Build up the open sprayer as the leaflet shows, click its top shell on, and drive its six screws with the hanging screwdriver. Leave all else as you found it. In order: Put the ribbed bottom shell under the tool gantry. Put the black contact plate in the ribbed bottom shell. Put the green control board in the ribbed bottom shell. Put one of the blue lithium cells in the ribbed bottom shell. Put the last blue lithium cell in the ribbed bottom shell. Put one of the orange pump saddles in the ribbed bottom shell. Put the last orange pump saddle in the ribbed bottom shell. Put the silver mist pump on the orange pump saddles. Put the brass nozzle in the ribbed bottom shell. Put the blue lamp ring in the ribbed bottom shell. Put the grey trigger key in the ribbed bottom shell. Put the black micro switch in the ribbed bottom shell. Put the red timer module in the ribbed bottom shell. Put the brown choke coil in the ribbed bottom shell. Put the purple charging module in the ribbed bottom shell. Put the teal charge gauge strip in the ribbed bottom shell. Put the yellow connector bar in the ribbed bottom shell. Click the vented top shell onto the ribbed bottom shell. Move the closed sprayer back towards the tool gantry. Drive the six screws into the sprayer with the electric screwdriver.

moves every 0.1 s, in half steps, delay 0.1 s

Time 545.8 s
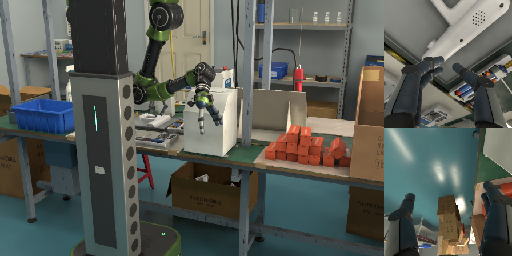C517 R520633688526595484553500585126t500425646i512574647m488574647e441608747 L449663855497600499594503533016t500517645i512484646m488484647e379615784

L381500562500452500500
L383500563500452500500
L381500562500454500500
L381498562501454503500
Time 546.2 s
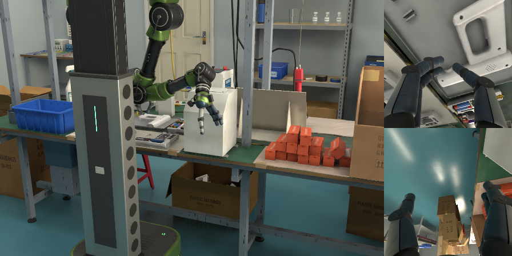C517 R520633688526595484553500585126t500425646i512574647m488574647e441608747 L428663867498600498580503559016t500517645i512484646m488484647e375615782

L381498562501456503500
L383498563501458503500
L384500564501462503500
L389502559499466502500
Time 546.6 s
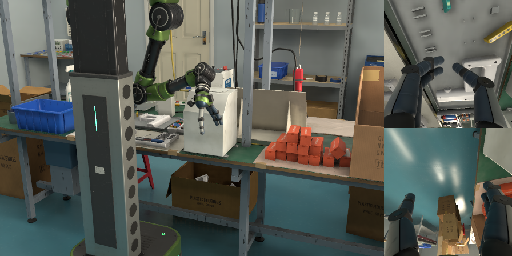C517 R520633688526595484553500585126t500425646i512574647m488574647e441608747 L408663878498600497561503579016t500517645i512484646m488484647e374615783

L400504554499472502500
L414508545502478501500
L433512536502484501500
L450514525502488501500
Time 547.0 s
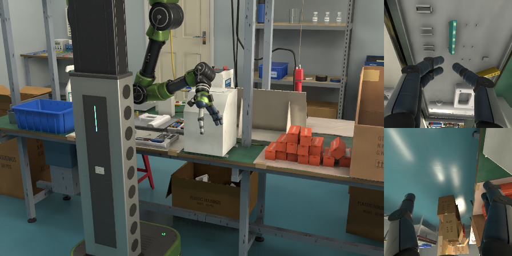C517 R519633688526595484553500585126t500425646i512574647m488574647e441608747 L390664888499600496546504589016t500517645i512484646m488484647e374614789

L472510513
L487504505
hold
hold
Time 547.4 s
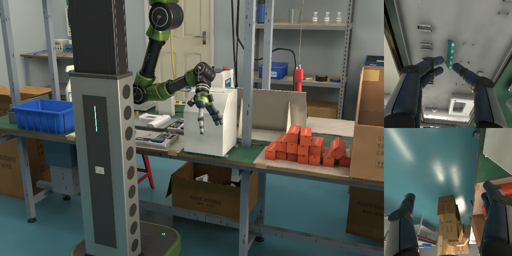C517 R519633688526595484553500585126t500425646i512574647m488574647e441608747 L383666892499600496541504591016t500517645i512484646m488484647e373614792

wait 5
L501498498
hold
hold
L504516502500498500500
L506534505
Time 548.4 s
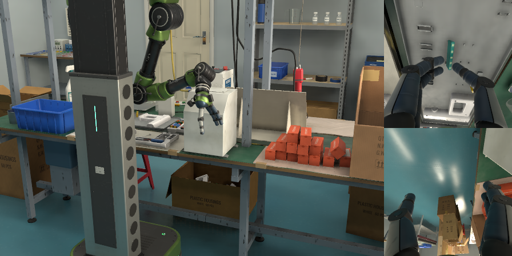C517 R519633688526595484553500585126t500425646i512574647m488574647e441608747 L383666892499600497541504591016t500517645i512484646m488484647e373614792

L506544505
L505542503
L502528501
hold
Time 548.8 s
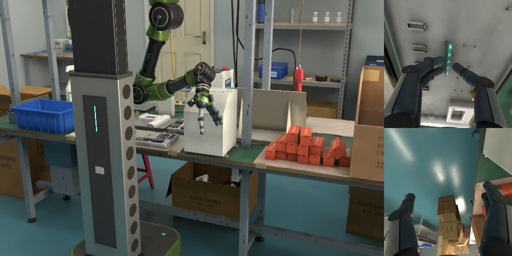C517 R519633688526595484553500585126t500425646i512574647m488574647e441608747 L384673893499600496540504591016t500517645i512484646m488484647e373614793

hold
hold
Lt500496500i500504500m500504500
Lt500495500i500505500m500505500
Lt500495500m500505500
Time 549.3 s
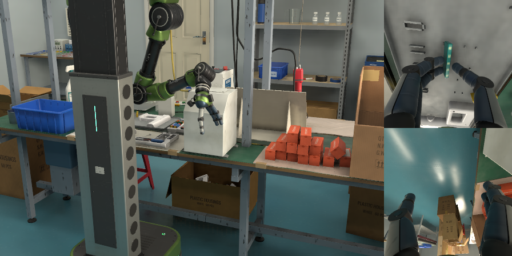C517 R519633688526595484553500585126t500425646i512574647m488574647e441608747 L384674893499600497540504591013t500515646i512486647m488486647e373614793

Lt500495500i500505500m500505500
Lt500495500i500500499m500501500
Lt500498499i500502499m500502499
Lt500495497i500505498m500506497
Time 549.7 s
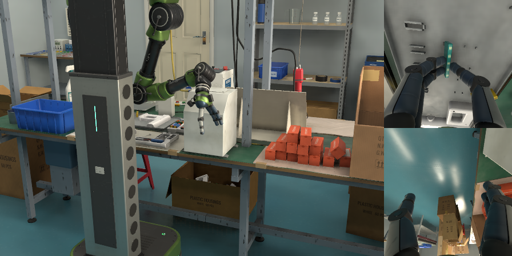C517 R519633688526595484553500585126t500425646i512574647m488574647e441608747 L384674893499600497540504591006t500511646i512488647m488488647e373614793

Lt500492495i500509497m500510496
Lt500491495
Lt500491496
L501498498t500492497i500509497
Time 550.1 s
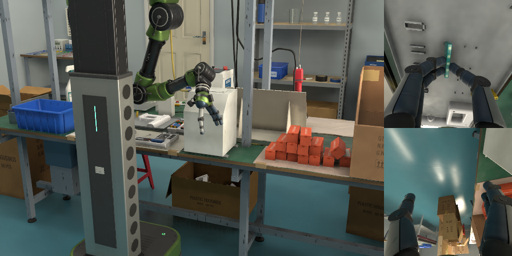C517 R519633688526595484553500585126t500425646i512574647m488574647e441608747 L384674893499600496540504591004t500510644i512489646m488489647e373614793

hold
hold
L500472500
L505446498500504500500
